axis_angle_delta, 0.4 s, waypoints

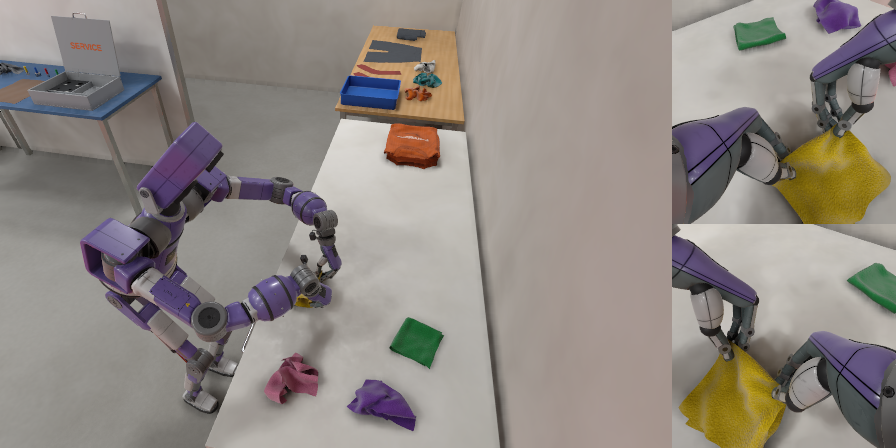R 540 85 848, -51 20 -84, 83 38 -41, 0, tips 19 41 123, 23 56 126, 5 54 125, -13 48 122. L 530 180 848, -43 -30 -85, -90 15 40, 0, tips 16 -38 126, 22 -53 126, 4 -50 127, -13 -47 122. Base. Camera 897 -719 1956, -24 71 -66, 94 34 2

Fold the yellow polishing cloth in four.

right position: 3.0 0.5 -1.8; rotation: 0.03 -0.88 -0.47 0.2; thumb: 0.1 3.1 -1.7; index: -0.4 -2.2 -1.0; middle: 0.0 -1.0 -0.5
left position: 2.9 0.4 -1.7; rotation: 0.31 -0.87 0.38 0.3; thumb: 0.4 -4.0 -2.1; index: -0.3 2.3 -1.1; middle: 0.1 1.5 -0.8; ring: 0.0 0.0 0.0
